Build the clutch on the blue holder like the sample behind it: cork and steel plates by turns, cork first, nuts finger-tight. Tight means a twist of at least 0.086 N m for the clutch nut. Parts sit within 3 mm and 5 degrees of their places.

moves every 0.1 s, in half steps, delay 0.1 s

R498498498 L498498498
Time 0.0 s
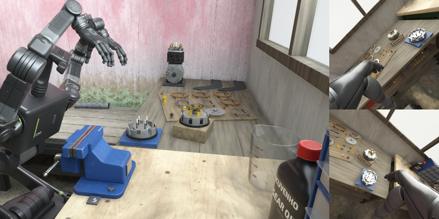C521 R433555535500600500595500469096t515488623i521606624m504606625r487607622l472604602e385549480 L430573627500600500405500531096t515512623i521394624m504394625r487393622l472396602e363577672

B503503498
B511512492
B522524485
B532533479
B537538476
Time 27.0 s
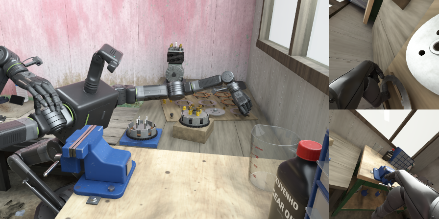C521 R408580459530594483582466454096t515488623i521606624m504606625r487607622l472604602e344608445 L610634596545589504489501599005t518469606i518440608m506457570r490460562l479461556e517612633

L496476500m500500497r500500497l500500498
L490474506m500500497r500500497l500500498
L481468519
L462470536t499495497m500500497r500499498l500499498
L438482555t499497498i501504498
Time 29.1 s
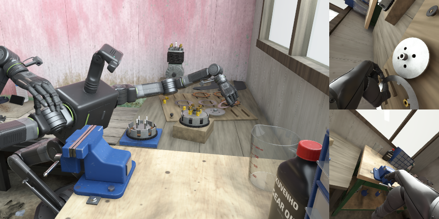C521 R408580459530594483582466454096t515488623i521606624m504606625r487607622l472604602e344608445 L594627610546589504489501599005t519468607i518440608m506456566r490458559l478459553e506611658

Le492472508
Le494470506
Le494472504
Le494472504
Le492472504
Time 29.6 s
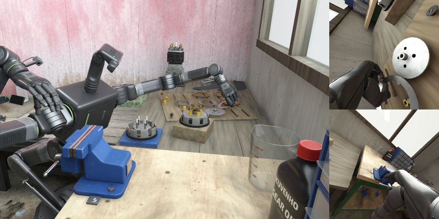C521 R408580459530594483582466454096t515488623i521606624m504606625r487607622l472604602e344608445 L594627610546589504489501599005t519468607i518440608m506456566r490458559l478459553e504604660

Le494474502
L498496500e494472502
Re500500502 Le494472498
Le494472496
Le494472496
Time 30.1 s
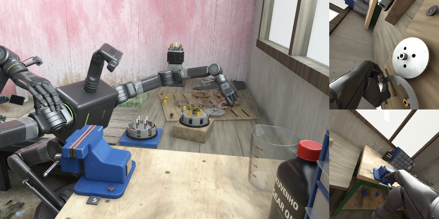C521 R408580459530594483582466454096t515488623i521606624m504606625r487607622l472604602e344608445 L594627610546589504489501599005t519468607i518440608m506456566r490458559l478459553e503598661

Le494466494
Le494468494
Le496470492
hold
hold
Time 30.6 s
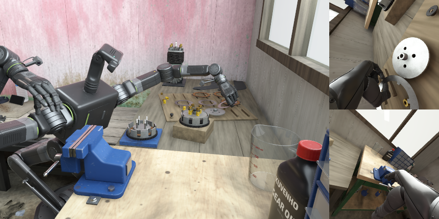C521 R408580459530594483582466454096t515488623i521606624m504606625r487607622l472604602e344608445 L594627610546589504489501599005t519468607i518440608m506456566r490458559l478459553e501591660

hold
hold
L490494508
L479492517
L461492532e472524545
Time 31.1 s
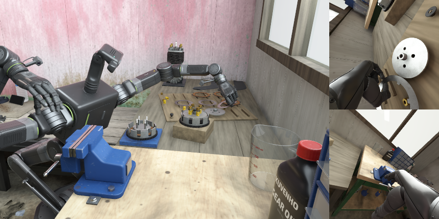C521 R408580459530594483582466454096t515488623i521606624m504606625r487607622l472604602e344608445 L594626611546589504489501599005t519468607i518440608m506456566r490458559l478459553e501591660

L444496547e465542562
L429498563e451562574
L419498572e445570574
L415500574e441574567
L413498576
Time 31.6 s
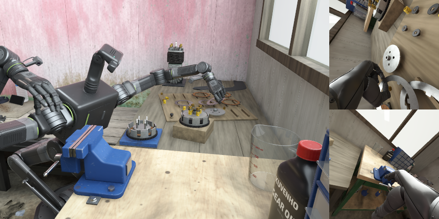C521 R408580459530594483582466454096t515488623i521606624m504606625r487607622l472604602e344608445 L578626624546589504489501599005t519468607i518440608m506456566r490458559l478459553e491602675

L413500576
L413500576e434556543
Re498500502 L413500576e430548539
L411498576e431548531
L411504576e427546529
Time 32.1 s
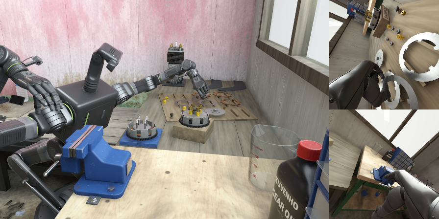C521 R408580459530594483582466454096t515488623i521606624m504606625r487607622l472604602e344608445 L555627645546589504488501599005t519468607i518440608m506456566r490458559l478459553e470621690

L415498572e431538523
L413498574e429534519
L415500574e435536513
L423510565e442540507
L436522553
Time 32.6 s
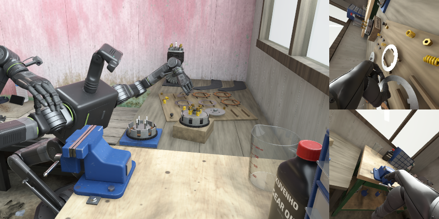C521 R408580459530594483582465454096t515488623i521606624m504606625r487607622l472604602e344608445 L534628663546588504488501599005t518468607i518440608m506456566r490458559l478459553e453631694

L459534534
L483536515500500504500
L496526502499500514500
L500512498497500526500
L502504498498502534500
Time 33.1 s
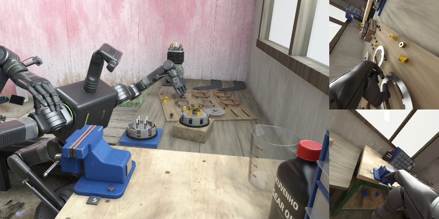C521 R408580459530594483582465454096t515488623i521606624m504606625r487607622l472604602e344608445 L529634668539592503488501599005t518468606i518439608m506456566r490458559l478459553e449632694

L502504500498502536500
L502504500498500536500
L502504500498500536500
L502506500498500536500
L502506500498500534500
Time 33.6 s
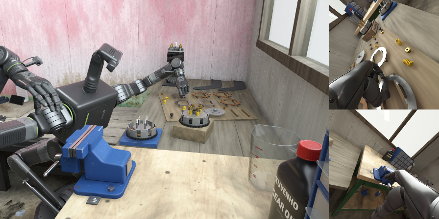C521 R408580459530594483582466454096t515488623i521606624m504606625r487607622l472604602e344608445 L528635667513599501489501599005t518468606i518439608m506456566r490458559l478459553e457626694

L500504500499500522500
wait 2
Lt501499499m500500501r500500501l500500501
hold
L498498500
L498490500
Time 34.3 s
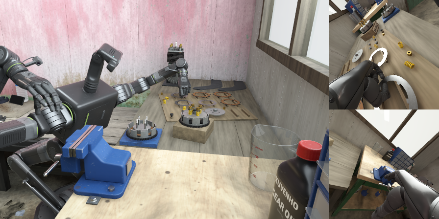C521 R408580459530594483582466454096t515488623i521606624m504606625r487607622l472604602e344608445 L528635667500600500489500599005t518468606i518439607m506456567r490458560l478459554e462622693

L500482500
L500476498
L498466494
L493458484e518496491
L484464455500502500500e512502495
